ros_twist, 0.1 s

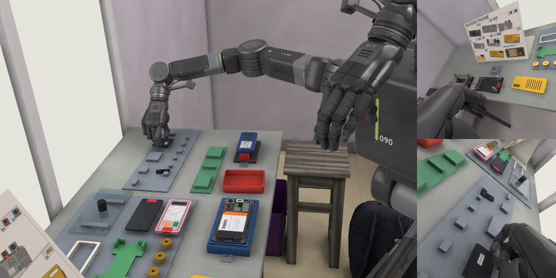R 375 -656 13, 0 0 -100, 72 69 0, 32, tips 16 14 109, 16 80 109, 6 43 74, -10 40 66, -21 39 60. L 397 95 343, 0 0 -100, -100 0 0, 96, tips 15 12 123, 21 -106 124, 4 -106 125, -13 -107 122, -28 -104 102. Base. Camera 915 527 660, -46 -77 -45, -84 54 -7

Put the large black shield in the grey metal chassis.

right_twist: {linear: {x: 0.000, y: 0.000, z: 0.000}, angular: {x: 0.00, y: 0.00, z: 0.00}}
right_gripper: {position: 0.030}
right_thumb: {thumb_x: 0.001, thumb_y: 0.032, thumb_z: -0.020}
right_index: {index_x: 0.001, index_y: -0.029, index_z: -0.018}
right_middle: {middle_x: 0.000, middle_y: 0.000, middle_z: 0.000}
right_ring: {ring_x: 0.000, ring_y: 0.000, ring_z: 0.000}
right_little: {little_x: 0.000, little_y: 0.000, little_z: 0.000}
left_twist: {linear: {x: 0.000, y: 0.000, z: 0.000}, angular: {x: 0.00, y: 0.00, z: 0.00}}
left_gripper: {position: 0.096}
left_thumb: {thumb_x: 0.000, thumb_y: 0.000, thumb_z: 0.000}
left_index: {index_x: 0.000, index_y: 0.000, index_z: 0.000}
left_middle: {middle_x: 0.000, middle_y: 0.000, middle_z: 0.000}
left_ring: {ring_x: 0.000, ring_y: 0.000, ring_z: 0.000}
left_little: {little_x: 0.000, little_y: 0.000, little_z: 0.000}
cmd_vel: {linear: {x: 0.000, y: 0.000}, angular: {z: 0.00}}
